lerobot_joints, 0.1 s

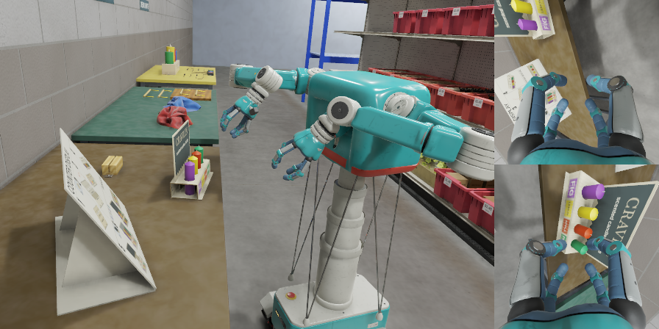R joints 90 33 -67 111 58 -103 143, 482 -59 194, 59 -9 -81, 48 -77 43, 44, tips 0 -29 123, 29 0 123, 0 29 123, -29 0 123. L joints 35 85 -22 133 -99 61 -112, 431 283 182, 51 -37 -77, -86 -27 -44, 44, tips 0 29 123, 28 0 123, 0 -28 123, -29 0 123. Torso joints 389. Base. Camera 830 1112 523, -32 -88 -35, -95 32 5
{"right_j1.pos": 90.0, "right_j2.pos": 32.7, "right_j3.pos": -66.5, "right_j4.pos": 110.9, "right_j5.pos": 58.2, "right_j6.pos": -103.0, "right_j7.pos": 142.6, "right_grip.pos": 35, "right_thumb_x.pos": 0.0, "right_thumb_y.pos": -28.6, "right_thumb_z.pos": 123.0, "right_index_x.pos": 28.9, "right_index_y.pos": 0.0, "right_index_z.pos": 123.5, "right_middle_x.pos": 0.0, "right_middle_y.pos": 28.5, "right_middle_z.pos": 122.7, "right_ring_x.pos": -28.8, "right_ring_y.pos": 0.0, "right_ring_z.pos": 122.8, "left_j1.pos": 35.2, "left_j2.pos": 85.4, "left_j3.pos": -21.5, "left_j4.pos": 133.0, "left_j5.pos": -98.8, "left_j6.pos": 61.0, "left_j7.pos": -111.7, "left_grip.pos": 35, "left_thumb_x.pos": 0.0, "left_thumb_y.pos": 28.8, "left_thumb_z.pos": 123.4, "left_index_x.pos": 27.8, "left_index_y.pos": 0.0, "left_index_z.pos": 122.7, "left_middle_x.pos": 0.0, "left_middle_y.pos": -28.2, "left_middle_z.pos": 122.7, "left_ring_x.pos": -28.7, "left_ring_y.pos": 0.0, "left_ring_z.pos": 123.2, "t1.pos": 388.7, "forward.pos": 0.0, "left.pos": 0.0, "turn_left.pos": 0.0}

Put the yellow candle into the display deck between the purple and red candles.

{"right_j1.pos": 90.3, "right_j2.pos": 33.1, "right_j3.pos": -67.1, "right_j4.pos": 111.8, "right_j5.pos": 59.0, "right_j6.pos": -102.8, "right_j7.pos": 143.5, "right_grip.pos": 35, "right_thumb_x.pos": 0.0, "right_thumb_y.pos": -28.1, "right_thumb_z.pos": 122.6, "right_index_x.pos": 28.8, "right_index_y.pos": 0.0, "right_index_z.pos": 123.5, "right_middle_x.pos": 0.0, "right_middle_y.pos": 28.0, "right_middle_z.pos": 122.6, "right_ring_x.pos": -28.9, "right_ring_y.pos": 0.0, "right_ring_z.pos": 122.8, "left_j1.pos": 34.8, "left_j2.pos": 85.2, "left_j3.pos": -21.9, "left_j4.pos": 133.0, "left_j5.pos": -99.5, "left_j6.pos": 60.7, "left_j7.pos": -111.6, "left_grip.pos": 34, "left_thumb_x.pos": 0.0, "left_thumb_y.pos": 27.9, "left_thumb_z.pos": 122.8, "left_index_x.pos": 28.2, "left_index_y.pos": 0.0, "left_index_z.pos": 122.7, "left_middle_x.pos": 0.0, "left_middle_y.pos": -27.9, "left_middle_z.pos": 122.8, "left_ring_x.pos": -28.3, "left_ring_y.pos": 0.0, "left_ring_z.pos": 122.7, "t1.pos": 391.6, "forward.pos": 0.1, "left.pos": 0.0, "turn_left.pos": 0.0}
